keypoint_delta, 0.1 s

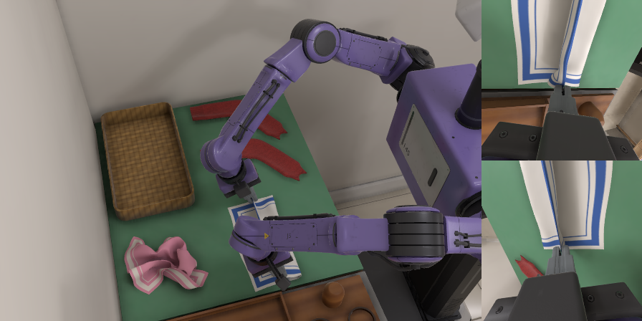R 34 1141 794, 35 93 10, -89 36 -27, 2. L 98 1140 580, 34 93 10, 89 -36 27, 2. Base. Camera 1976, 0 78 62, 100 -1 0

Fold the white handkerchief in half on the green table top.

R498503500506497503498501500 L498503499506497501498501499 B500500500
